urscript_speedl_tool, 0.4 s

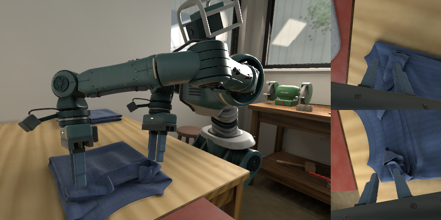R -24 231 505, -7 94 -33, -60 23 77, 30. L -187 231 384, 10 97 -22, -57 24 79, 30. Base. Camera 1101, 0 19 98, 100 -1 0

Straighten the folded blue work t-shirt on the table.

speedl(in_tool([0.042, 0.066, -0.104, -0.23, 0.14, -0.03]), a=5) # right
rq_move(241) # right
speedl(in_tool([0.005, 0.065, -0.111, -0.24, -0.01, -0.01]), a=5) # left
rq_move(241) # left
set_base([0.000, 0.000, 0.000])
